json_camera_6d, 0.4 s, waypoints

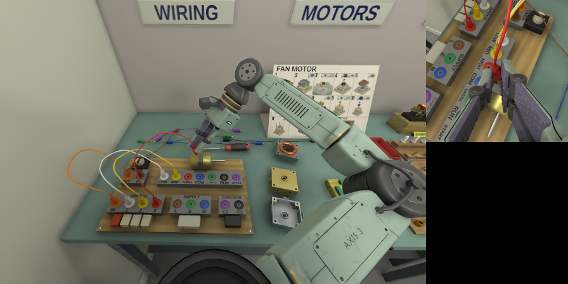R -45 12 517, -58 74 33, -42 -62 66, 10. Base. Camera 504, 0 -73 -69
{"arm": {"position": [-0.045, 0.012, 0.517], "rotation": [-0.699, -0.246, -0.671, -0.417, -0.622, 0.663], "gripper": 0.010}, "base": [0.000, 0.000, 0.000]}

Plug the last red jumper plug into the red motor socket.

{"arm": {"position": [-0.051, 0.069, 0.525], "rotation": [-0.625, -0.498, -0.601, -0.145, -0.682, 0.717], "gripper": 0.000}, "base": [0.000, 0.000, 0.000]}
